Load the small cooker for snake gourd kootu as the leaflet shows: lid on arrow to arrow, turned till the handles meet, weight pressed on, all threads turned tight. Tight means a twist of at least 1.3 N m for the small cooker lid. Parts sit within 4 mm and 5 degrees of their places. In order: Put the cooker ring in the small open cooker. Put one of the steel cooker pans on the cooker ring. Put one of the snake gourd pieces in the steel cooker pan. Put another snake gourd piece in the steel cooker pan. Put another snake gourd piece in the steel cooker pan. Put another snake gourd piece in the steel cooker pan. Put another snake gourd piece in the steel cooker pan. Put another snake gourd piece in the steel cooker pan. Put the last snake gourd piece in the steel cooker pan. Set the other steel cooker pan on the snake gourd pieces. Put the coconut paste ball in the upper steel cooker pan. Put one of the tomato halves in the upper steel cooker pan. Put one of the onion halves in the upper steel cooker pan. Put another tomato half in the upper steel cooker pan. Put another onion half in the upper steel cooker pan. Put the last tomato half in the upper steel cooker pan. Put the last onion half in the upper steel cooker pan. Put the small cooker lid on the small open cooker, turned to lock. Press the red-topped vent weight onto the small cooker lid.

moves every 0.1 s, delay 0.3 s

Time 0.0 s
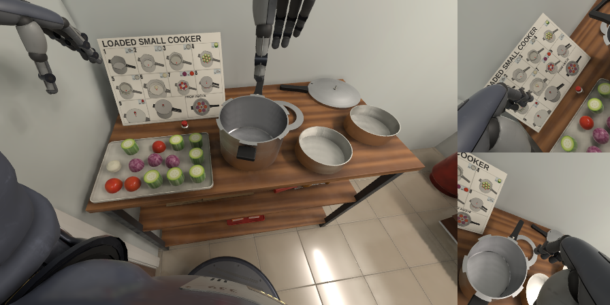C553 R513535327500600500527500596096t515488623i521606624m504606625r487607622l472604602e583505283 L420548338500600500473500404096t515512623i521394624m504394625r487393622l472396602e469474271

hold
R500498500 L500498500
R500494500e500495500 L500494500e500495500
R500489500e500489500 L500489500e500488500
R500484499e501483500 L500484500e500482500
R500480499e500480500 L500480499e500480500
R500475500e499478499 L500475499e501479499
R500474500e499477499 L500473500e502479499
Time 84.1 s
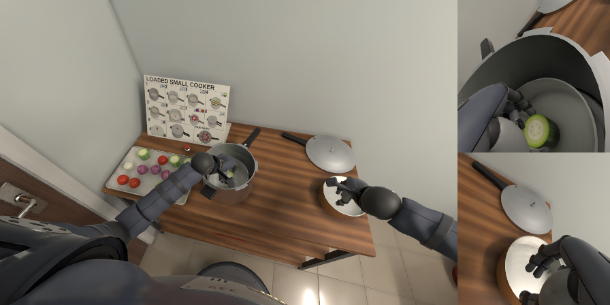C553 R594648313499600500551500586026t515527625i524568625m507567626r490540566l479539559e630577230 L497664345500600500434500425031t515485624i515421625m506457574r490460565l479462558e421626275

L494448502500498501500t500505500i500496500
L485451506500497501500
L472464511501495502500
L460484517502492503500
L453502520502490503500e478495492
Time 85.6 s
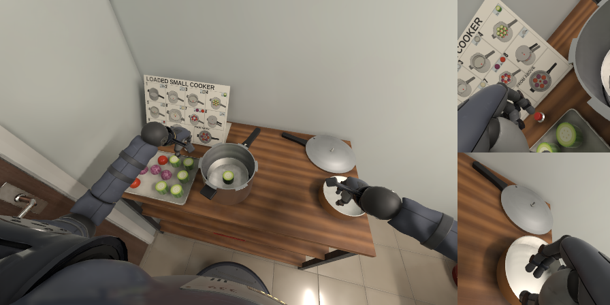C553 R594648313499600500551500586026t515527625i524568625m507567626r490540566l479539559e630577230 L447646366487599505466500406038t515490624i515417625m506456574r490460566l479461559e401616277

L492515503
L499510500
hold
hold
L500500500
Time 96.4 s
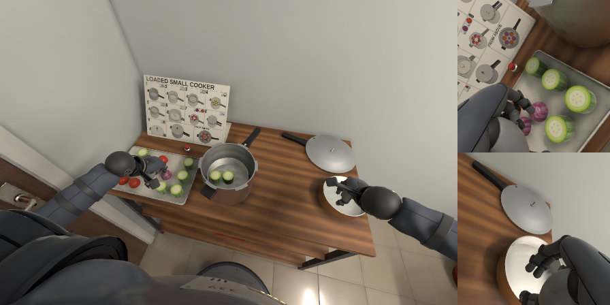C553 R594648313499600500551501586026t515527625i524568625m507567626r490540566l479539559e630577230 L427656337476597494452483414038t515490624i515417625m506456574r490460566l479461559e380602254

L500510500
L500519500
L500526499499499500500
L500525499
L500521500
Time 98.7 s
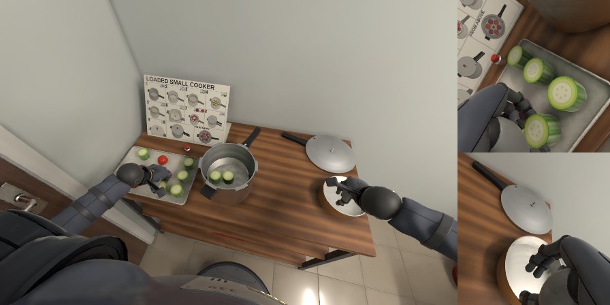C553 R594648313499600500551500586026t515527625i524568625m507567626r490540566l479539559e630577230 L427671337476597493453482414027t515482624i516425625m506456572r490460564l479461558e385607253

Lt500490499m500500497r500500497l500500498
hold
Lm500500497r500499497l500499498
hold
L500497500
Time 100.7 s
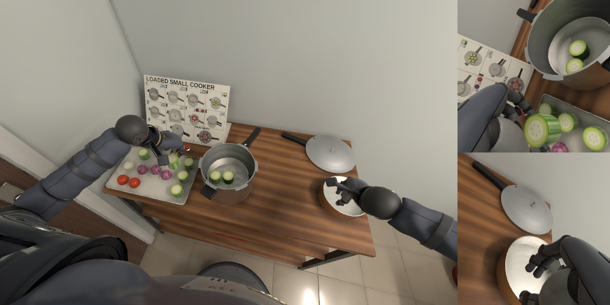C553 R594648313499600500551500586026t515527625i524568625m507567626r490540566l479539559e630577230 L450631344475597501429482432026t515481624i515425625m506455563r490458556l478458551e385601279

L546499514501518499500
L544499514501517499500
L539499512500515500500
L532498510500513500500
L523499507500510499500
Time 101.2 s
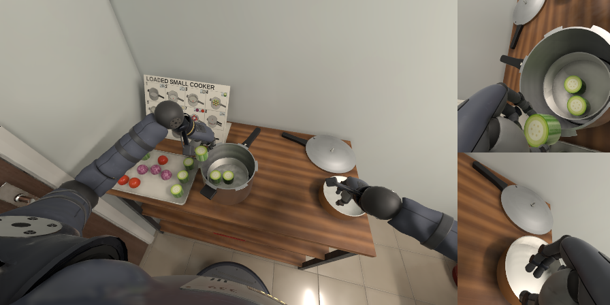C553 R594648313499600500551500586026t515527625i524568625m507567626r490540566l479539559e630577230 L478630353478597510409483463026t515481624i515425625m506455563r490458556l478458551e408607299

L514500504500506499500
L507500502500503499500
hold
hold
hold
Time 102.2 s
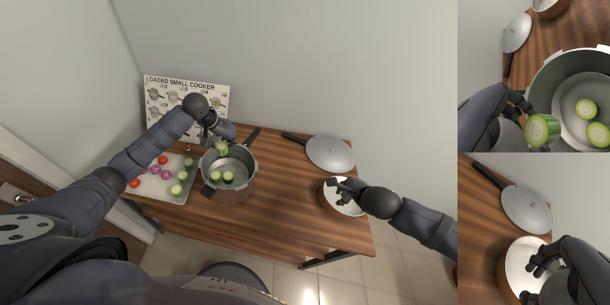C553 R594648313499600500551501586026t515527625i524568625m507567626r490540566l479539559e630577230 L492632357480597514403483481026t515481624i515425625m506455563r490458556l478458551e417606305

L500544500
L500541500
L500536500
L500529500
L500521499
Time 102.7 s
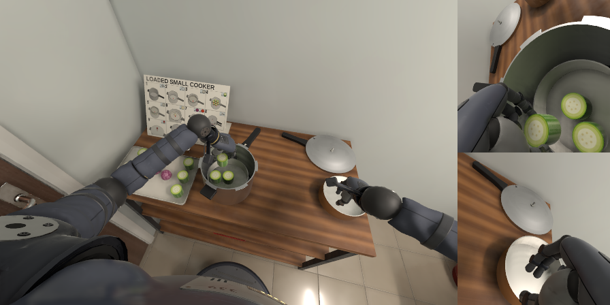C553 R594648313499600500551500586026t515527625i524568625m507567626r490540566l479539559e630577230 L492652357480597514403483481026t515481624i515425625m506455563r490458556l478458551e417611299

L500514499
L500510500t500492499i501508499r500499500
L500505500t500497500i500503500
Lt500501500i500499500r500501500
Lt500502500i500498500r500501500
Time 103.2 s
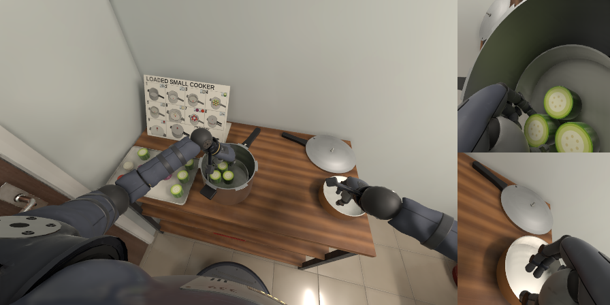C553 R594648313499600500551500586026t515527625i524568625m507567626r490540566l479539559e630577230 L492665357480597514403483481026t515481624i515425625m506455563r490458556l478458551e419614296

Lt500503500i500497500
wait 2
Lm500501504r500501502l501502502
Lm500502507r500501506l501502505
Lm500502508l500501504
Lm500500506l500501503
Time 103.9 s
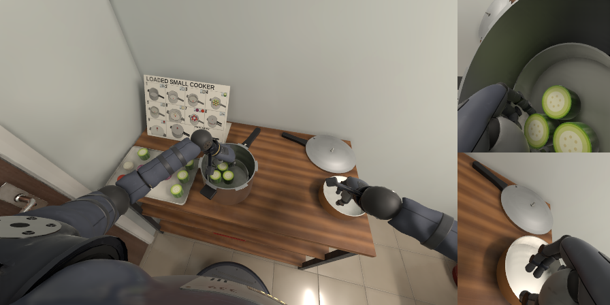C553 R594648313499600500551500586026t515527625i524568625m507567626r490540566l479539559e630577230 L492665357480597514403483481032t515485624i515421625m506455563r490458556l478458551e419615296

Lm500499504r500500502l500501504
Li500499500m500499503r500500502l500501504
L500499500r500500502
L500494500r500500502
L500487500r500500502l501500501
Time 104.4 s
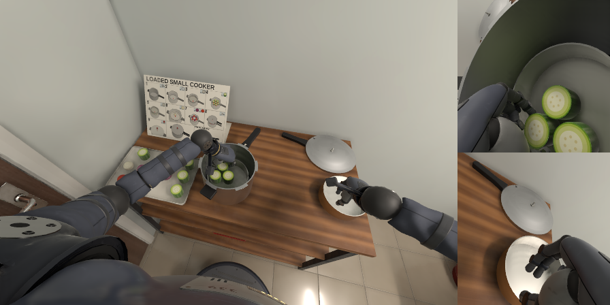C553 R594648313499600500551500586026t515527625i524568625m507567626r490540566l479539559e630577230 L492665357480597514403483481031t515485624i515421625m506457573r490460562l479461557e419615296

L500475500
L500464500r500500501
L499455499
L494452499500502501500t500504500i500496500
L482457496500506501500
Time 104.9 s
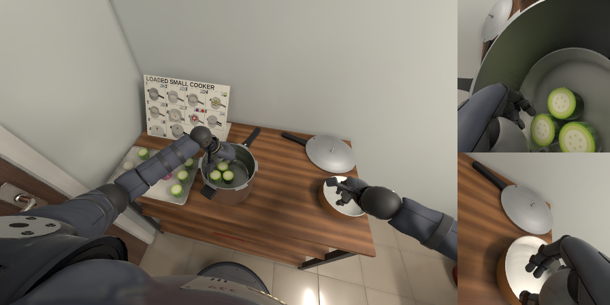C553 R594648313499600500551501586026t515527625i524568625m507567626r490540566l479539559e630577230 L492660357480597514403483481032t515485624i515421625m506456574r490460565l479461559e418614297

L468466493500511500500e474486499
L457479491499515500500
L450489490499516500500t500501500
L449495490499517500500
L450499490500517500500
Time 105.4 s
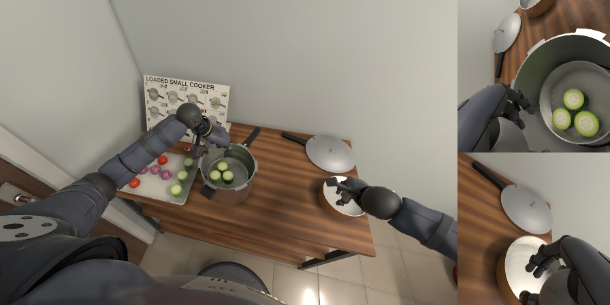C553 R594648313499600500551501586026t515527625i524568625m507567626r490540566l479539559e630577230 L484637356481597517402483490037t515489624i515417625m506456574r490460566l479461560e410607300

L452508491500517500500
L456519492499515500500
L468532494499511501500
L480539497500507501500
L491537498
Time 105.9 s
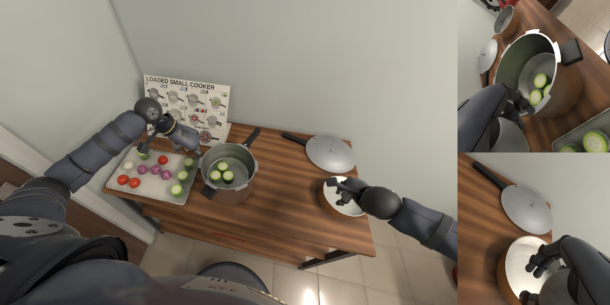C553 R594648313499600500551501586026t515527625i524568625m507567626r490540566l479539559e630577230 L456636350488597522404483523038t515490624i515417625m506456574r490460566l479461560e387596289

L497530499
L500521500500500500500
L500512500
L500506500
hold
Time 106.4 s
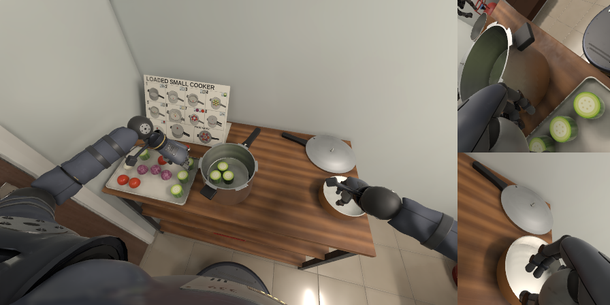C553 R594648313499600500551501586026t515527625i524568625m507567626r490540566l479539559e630577230 L448654349490597522407483532038t515490624i515417625m506456574r490460566l479461560e387599285

hold
hold
L500504499
L500510499
L500519500
L500525500
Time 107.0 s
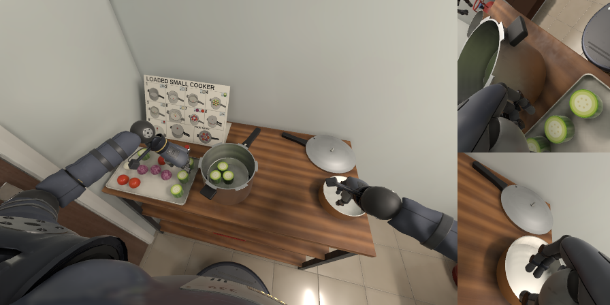C553 R594648313499600500551500586026t515527625i524568625m507567626r490540566l479539559e630577230 L448656349490597523407483532038t515490624i515417625m506456574r490460566l479461560e387599285

L500525500
L500521500500500500500
L500515500
L500509499
L500504500
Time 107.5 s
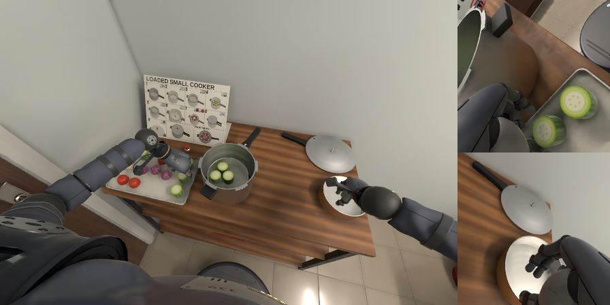C553 R594648313499600500551500586026t515527625i524568625m507567626r490540566l479539559e630577230 L448666349490597522407483532038t515490624i515417625m506456574r490460566l479461560e390603284

hold
L500500500
Lt500496500i500504500
Lt500495500i500505500
Lt500495500i500505500
Lt500496500i500505500
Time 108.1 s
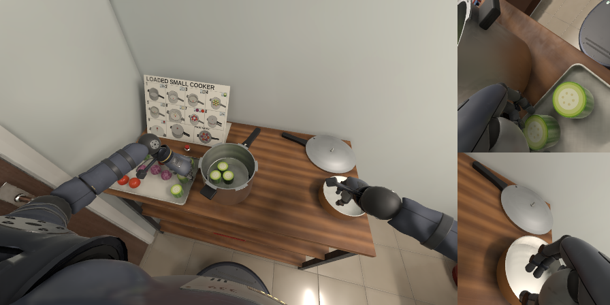C553 R594648313499600500551500586026t515527625i524568625m507567626r490540566l479539559e630577230 L448671349490597522407483532038t515490624i515417625m506456574r490460566l479461560e392605284

Lt500496500i500505500
Li500505500
Lt500499500i500502500
Lt501494499i501506499m500500498r500500499l500500499
Lt501489498i501510498m500500497r500500497l500500497
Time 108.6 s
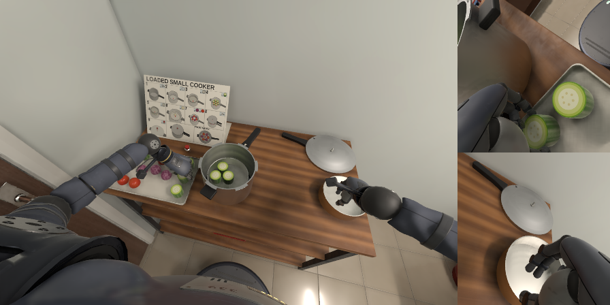C553 R594648313499600500551500586026t515527625i524568625m507567626r490540566l479539559e630577230 L448671349490597522407483532029t515484624i515424626m506456574r490460566l479461560e392605284

Lt501489498i501510498m500500497l501500497
Lt501488498i501512498m500500497r500500497
Lm500500497r500500497l501499497
Lm500500497
Lm500500497r499500497
Lm500500497r499500497l500500498
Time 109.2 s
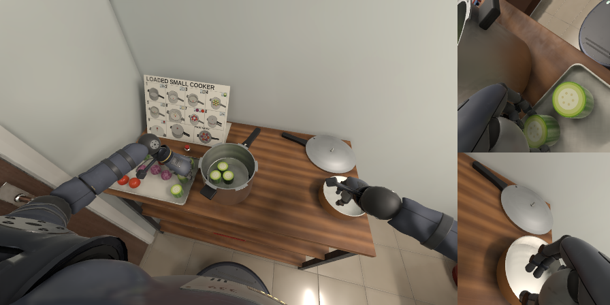C553 R594648313499600500551500586026t515527625i524568625m507567626r490540566l479539559e630577230 L448671349490597522407483532026t515482624i516426625m506456570r491460562l480461557e392605284

hold
Lm500500497r500499498l500500498
L500499500
L500493500
L500485500t500489499m500499498r500499499l500499499
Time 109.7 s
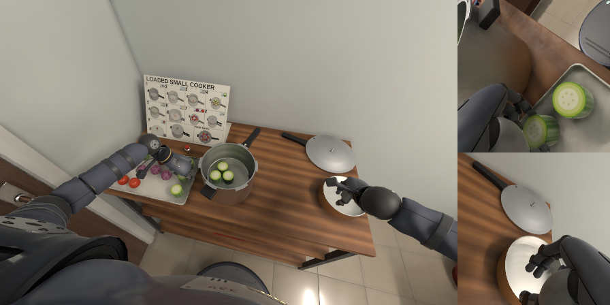C553 R594648313499600500551500586026t515527625i524568625m507567626r490540566l479539559e630577230 L448671349490597522407483532026t515482624i516426625m506456566r490460558l479460553e392605284

L500473500
L501461500
L503452501500501500500r499499499l500499499
L508449501499503500500
L517450501499505500500
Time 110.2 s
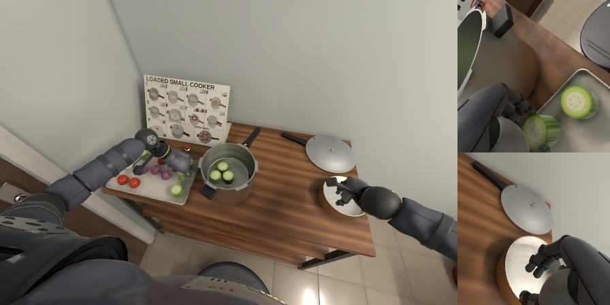C553 R594648313499600500551501586026t515527625i524568625m507567626r490540566l479539559e630577230 L448663349490597522407483532026t515482624i516426625m506455563r490458557l478459551e390602284

L525453503500506500500
L535461504500509500500
L542470505500511500500
L548479506500513500500
L551485507499514500500
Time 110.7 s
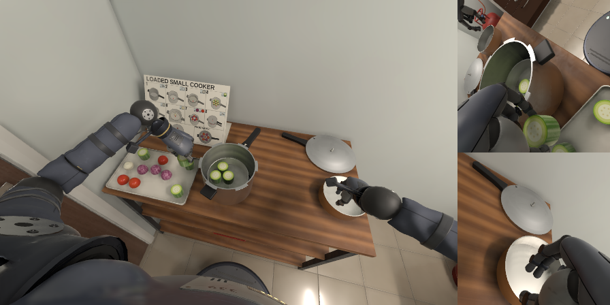C553 R594648313499600500551500586026t515527625i524568625m507567626r490540566l479539559e630577230 L457637350492597523410483539026t515482624i516426625m506455562r489458556l478458551e389596291

L552490506499514500500
L553493506500513500500
L551495506501513500500
L548496505500513500500
L539501504500511499500
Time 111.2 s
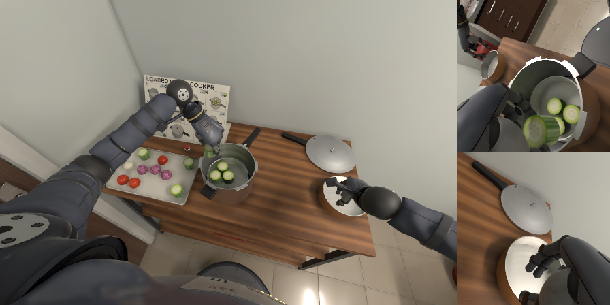C553 R594648313500600500551500586026t515527625i524568625m507567626r490540566l479539559e630577230 L486627353498597524424483562026t515482624i516426625m506455562r489458556l478458551e415598311

L528506503500508499500
L514509502
L504509501
L500506499
L500502499501500500500
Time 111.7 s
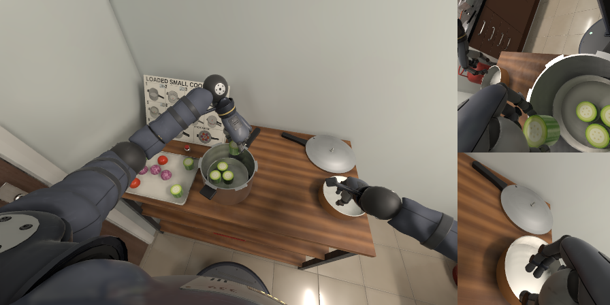C553 R594648313499600500551501586026t515527625i524568625m507567626r490540566l479539559e630577230 L505629355502597524435483574026t515482624i516426625m506455562r489458556l478458551e432597318

hold
hold
L499505500
L498512501
L498524501t502489498r500499500
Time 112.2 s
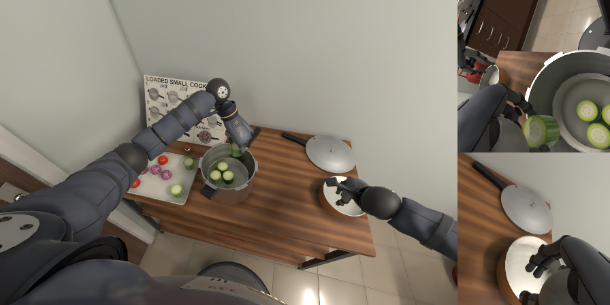C553 R594648313499600500551500586026t515527625i524568625m507567626r490540566l479539559e630577230 L505630355502597524435483574026t515482624i516426625m506455562r489458556l478458551e432597317

L499535500
L500542500
L500544500
L500541500
L499537499
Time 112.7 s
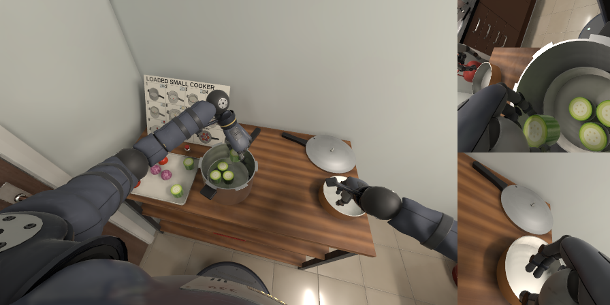C553 R594648313499600500551500586026t515527625i524568625m507567626r490540566l479539559e630577230 L505642356502597524435483574026t516482624i516426625m506455562r490457556l478458551e432600315

L500529499
L500521500
L500513500
L500510500t500492499i500509499
Lt500497500i500503500
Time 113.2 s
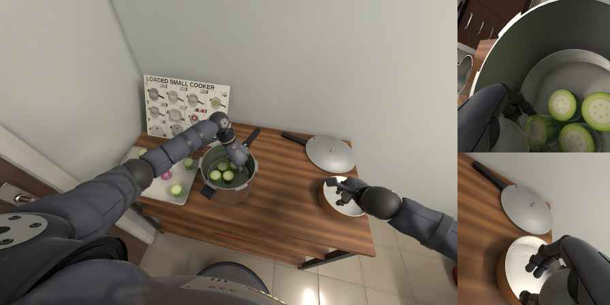C553 R594648313499600500551500586026t515527625i524568625m507567626r490540566l479539559e630577230 L505662356502597524435483574026t516482624i516426625m506455562r490457556l478458551e434606311

Lt500501500i500499500
Lt500502500i501498500
Lt500503500i500497500
Li500498500
hold
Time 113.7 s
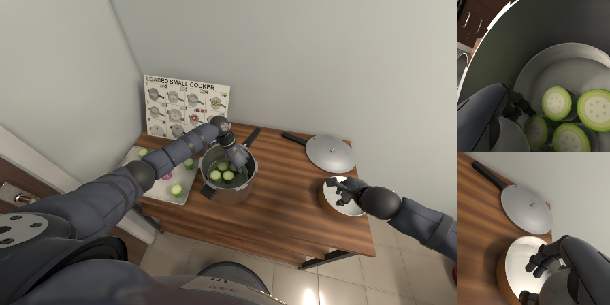C553 R594648313499600500551500586026t515527625i524568625m507567626r490540566l479539559e630577230 L505666356502597524435483574028t516483624i515424626m506455562r490457556l478458551e435607310

Lm500501504r500502503l500501503
Li500499500m500501506r500503504
Lm500499507r500502507l501502506
Lm500500506l501501503
Lm500500505r500501503
Lm500501504r500500502l500500502
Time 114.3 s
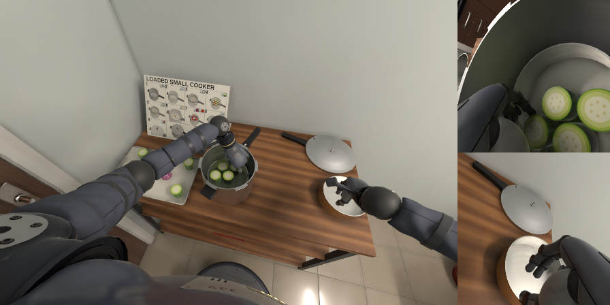C553 R594648313499600500551500586026t515527625i524568625m507567626r490540566l479539559e630577230 L505665356502597524435483574031t516486624i515422626m506456566r490459558l478459553e435607310

Lr500500502
L500494500r500500502
L500486500m500500501r500500502l501500502
L500472500
L499461500t500504500i500496500
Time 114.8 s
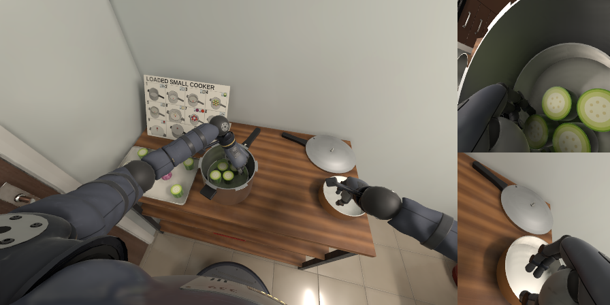C553 R594648313499600500551500586026t515527625i524568625m507567626r490540566l479539559e630577230 L505665356502597524435483574032t516486624i515421625m506456574r490460564l478461557e435607310

L493454501499498501500
L486454503498496502500
L471466507496492504500
L457479510493488506500
L449487512492485507500
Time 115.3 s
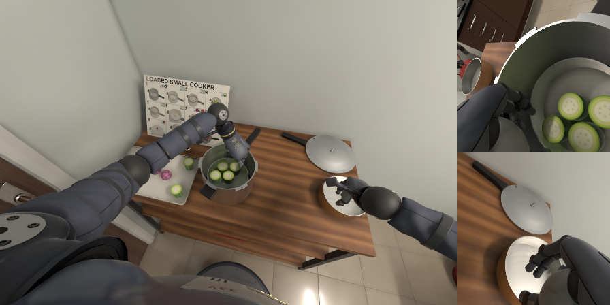C553 R594648313499600500551501586026t515527625i524568625m507567626r490540566l479539559e630577230 L503649356501597524435483574036t515488624i515418626m506456574r490460566l479461559e432603313

L449489512492484506500
L449490512492485506500
L449492512492485506500
L450500512491485505500
L452511511491486504500
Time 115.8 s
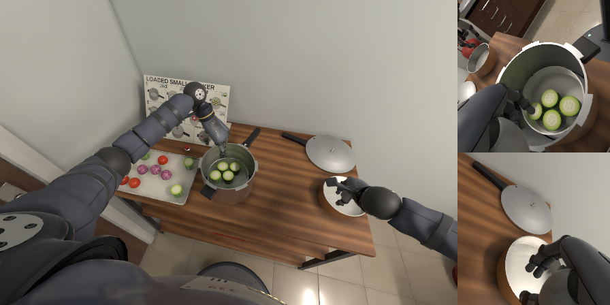C553 R594648313499600500551501586026t515527625i524568625m507567626r490540566l479539559e630577230 L481637361488599512421483559037t515489624i515417625m506456574r490460566l479461559e420597314

L463527509493490504500
L476538506496493503500
L489539503
L496533501
L500523500500500500500
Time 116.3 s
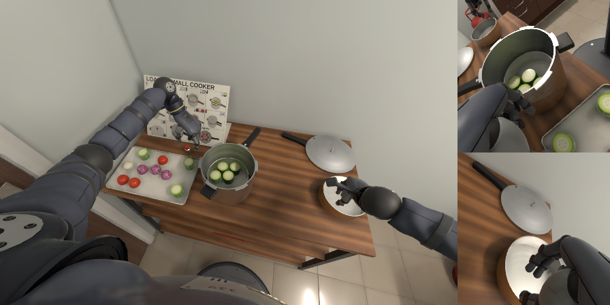C553 R594648313499600500551500586026t515527625i524568625m507567626r490540566l479539559e630577230 L456641366479597493410483540037t515489624i515417625m506456574r490460566l479461559e412593313

L500514499
L500506500
hold
hold
hold
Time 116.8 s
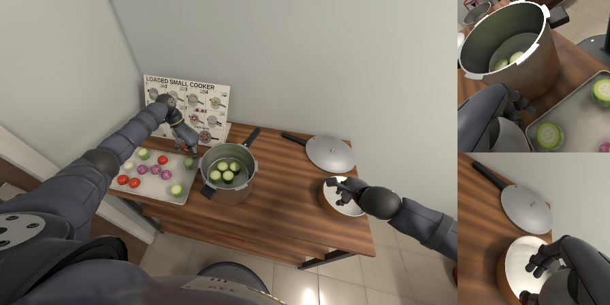C553 R594648313499600500551500586026t515527625i524568625m507567626r490540566l479539559e630577230 L452656367478597490409483538037t515489624i515417625m506456574r490460566l479461559e415597312

L499504500
L499511500
L499520499
L500525499
L500525499
L500521500
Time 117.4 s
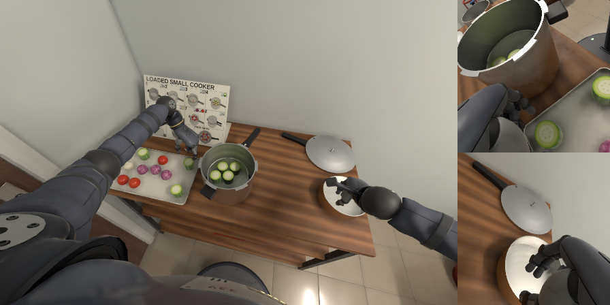C553 R594648313499600500551500586026t515527625i524568625m507567626r490540566l479539559e630577230 L452658367478597490409483538037t515489624i515417625m506456574r490460566l479461559e416597312

L500515500
L500509500
L500504500
hold
L500500500
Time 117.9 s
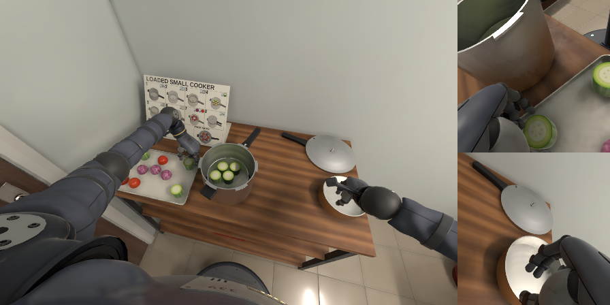C553 R594648313499600500551500586026t515527625i524568625m507567626r490540566l479539559e630577230 L452670367478597490409483538037t515489624i515417625m506456574r490460566l479461559e420600312

Lt500495500i500504500
Lt500494500i500505500
hold
Lt500496500i500505500
Lt500497500i500505500
Lt500501500i500501500
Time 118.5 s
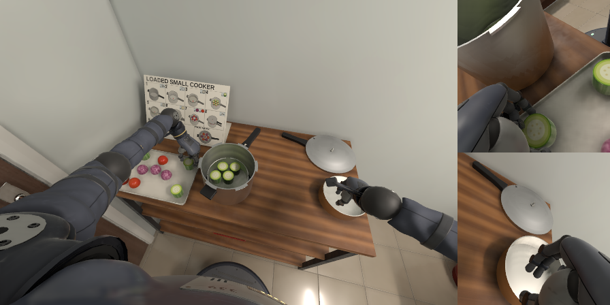C553 R594648313499600500551500586026t515527625i524568625m507567626r490540566l479539559e630577230 L452671367478597490409483538031t515485624i515421626m506456574r490460566l479461559e421600312

Lt500496499i500504499m500500499r500500499
Lt500491499i500508499m500500497r500500497l500500498
Lt501488498i501511498
Lm500500497r500500497l501500497
Lt500488498i501512498m500500497r500500497
Lm500500497l501499498
Lt500489499m500500497r500500497l500500498
